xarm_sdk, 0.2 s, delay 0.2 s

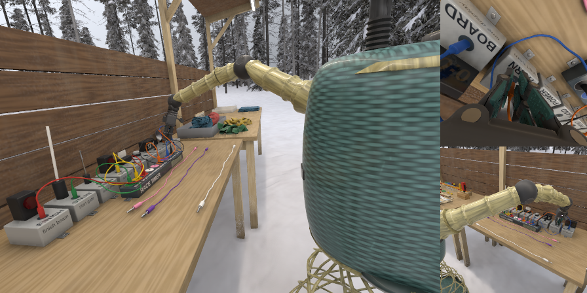R 943 -586 97, 29 19 -94, -54 84 0, 13. Base. Camera 251 590 368, 28 -92 -26, -96 -26 -9
arm.set_servo_cartesian([942.5, -585.6, 97.3, 179.9, 20.2, -147.6])
arm.set_gripper_position(96)
base.move(0.0, 0.0, 0.0)

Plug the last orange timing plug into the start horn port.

arm.set_servo_cartesian([943.2, -585.6, 75.3, 179.6, 8.0, -147.7])
arm.set_gripper_position(2)
base.move(-0.1, 0.0, 0.0)
